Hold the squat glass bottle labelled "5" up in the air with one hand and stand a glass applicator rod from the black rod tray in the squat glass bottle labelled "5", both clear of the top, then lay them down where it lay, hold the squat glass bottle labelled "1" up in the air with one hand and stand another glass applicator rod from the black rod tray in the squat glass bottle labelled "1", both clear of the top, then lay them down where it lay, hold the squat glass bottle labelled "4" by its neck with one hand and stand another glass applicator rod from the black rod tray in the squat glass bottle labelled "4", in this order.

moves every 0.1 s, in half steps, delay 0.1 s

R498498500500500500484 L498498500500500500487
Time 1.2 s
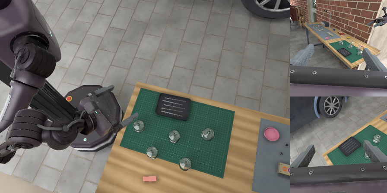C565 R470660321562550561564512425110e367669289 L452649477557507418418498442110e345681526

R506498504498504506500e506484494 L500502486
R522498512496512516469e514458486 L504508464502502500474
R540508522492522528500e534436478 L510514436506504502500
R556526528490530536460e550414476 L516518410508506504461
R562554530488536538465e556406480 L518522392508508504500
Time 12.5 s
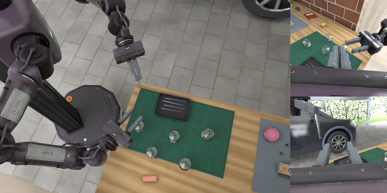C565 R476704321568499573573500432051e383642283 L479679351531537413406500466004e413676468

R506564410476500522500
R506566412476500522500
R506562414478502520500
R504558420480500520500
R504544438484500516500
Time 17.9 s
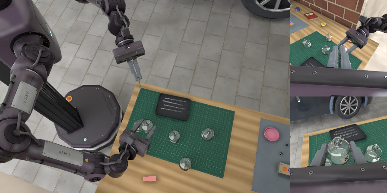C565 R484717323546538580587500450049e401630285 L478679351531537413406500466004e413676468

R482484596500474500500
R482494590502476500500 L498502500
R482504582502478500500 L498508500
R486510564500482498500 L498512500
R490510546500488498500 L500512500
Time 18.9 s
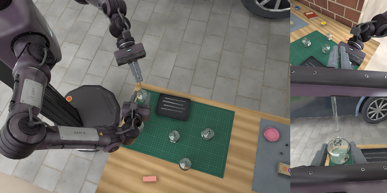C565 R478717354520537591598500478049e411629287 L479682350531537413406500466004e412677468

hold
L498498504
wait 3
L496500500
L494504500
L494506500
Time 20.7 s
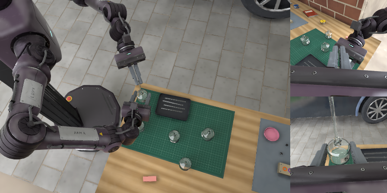C565 R479717354520537591598500478049e411629287 L478687350531537413406500466004e411680468

L496506502
L496504500
hold
hold
L496498502
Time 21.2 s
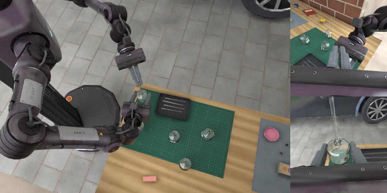C565 R479717354520537591598500478049e410629287 L478689350531537413406500466004e411681468

hold
L498504502
L498514502
L496524500
L496532500
L496534502
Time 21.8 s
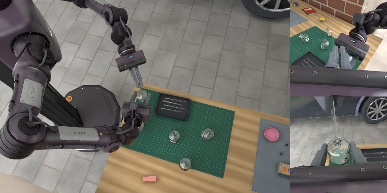C565 R479717354520537591598500478049e411629287 L478693350531537413406500466004e410682468

L498532502
L498526502
L496516500
L496506500500500500528
hold
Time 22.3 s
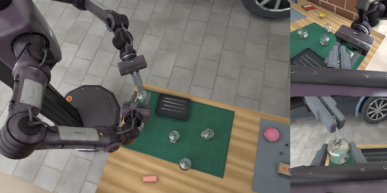C565 R479717354520537591598500478049e411629287 L478701350531537413406500466004e409685468

hold
L496498502
hold
hold
L496492508
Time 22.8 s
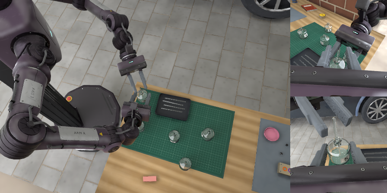C565 R479717354520537591598500478049e411629287 L478701350531537413406500466032e408685468

L492482520
L494462532504498502500
L498438540506496502500
R500496492498502500500 L506418546510492504500e516456514
R502498474498508500500 L518404548516486508500
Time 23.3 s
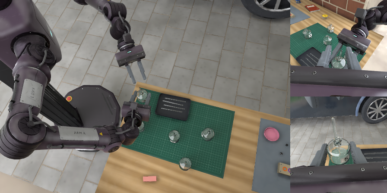C565 R479717354521537590597500478049e410628287 L479688359534542416407500463032e410679474

R506498450498514500500e482502496 L528404550520482510500
R510498428500520500500 L534414554522478512500
R512498414500522500500 L532436554520478510500
R512498406498524500500 L526460546518482508500
R512498406498526500500 L516482532512488506500
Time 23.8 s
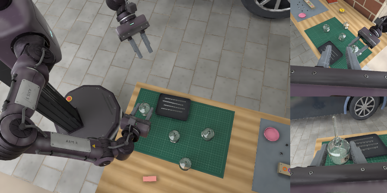C565 R482717336535538585593500462049e405628287 L487669372542558431415499447032e415661473

R514498406500528500500 L506492514
R514504408500526498500 L498498504502498500500
R512516412500524498500e486534488 L496498502
R510534422500522500500e496544488
R510550432500518500500e510554490
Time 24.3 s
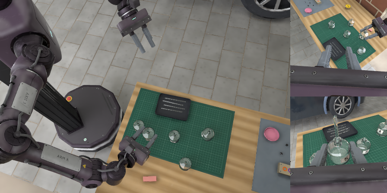C565 R486719310555538574581500441049e399632285 L489667375544562435417500444032e416655472

R508558444500516498500
R506556458500512498500
R502546472500508500500
R498532486500506500500
R498520494
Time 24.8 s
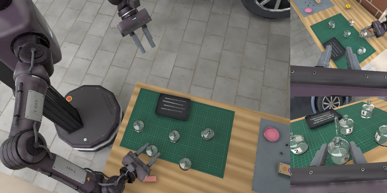C565 R489734298563538568573500432049e403646282 L489667375544562435417500444032e416655472

R498510498
R496504502500500500529
hold
R498498502
L496498500
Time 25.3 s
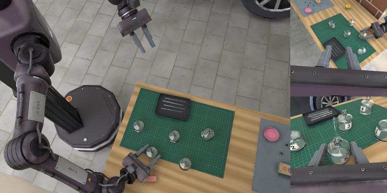C565 R488737297564538567573500431061e403650282 L489667375544562435417500444032e416655472

hold
hold
hold
hold
hold
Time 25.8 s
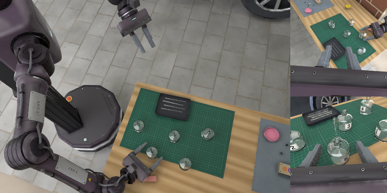C565 R489737297564538567573500431078e404650282 L489667375544562435417500444032e416655472

hold
L496500500
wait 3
R488490492
R478480480
R470468474498500502500
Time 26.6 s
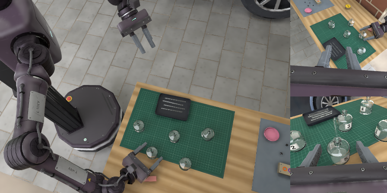C565 R488736296564538567573500431078e403649282 L489668374544562435417500444032e416655472

R468456476498502504500
R478438492498506510500e468438504
R494420510498510514500
R508406528496512518500
R516402540496514522492
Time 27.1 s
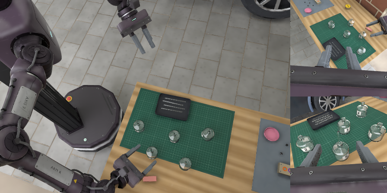C565 R483722292564544564569504428078e395634284 L489668374544562435417500444032e416655472

R524412548494516526500
R528428556494520528479
R534454570492528534500
R540478580488536540466
R542494588486542542500
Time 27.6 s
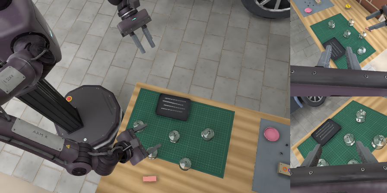C565 R491702309559567545547517413063e394602300 L489668374544562435417500444032e416655472

R542504592484544542479e558470532
R540518588484544536500e574506504
R538530578484544530500e596528492
R532550564486540524500
R524570556486532520500 L496498500
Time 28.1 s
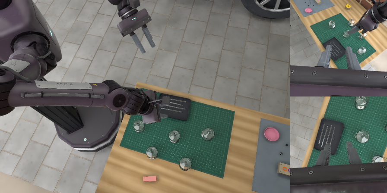C565 R502706331545588514506513401035e410601303 L489667375544562435417500444032e416655472

R520580546488526514500
R516578540490522510500
R510564532492518508500
R506548522494514506500
R502526514
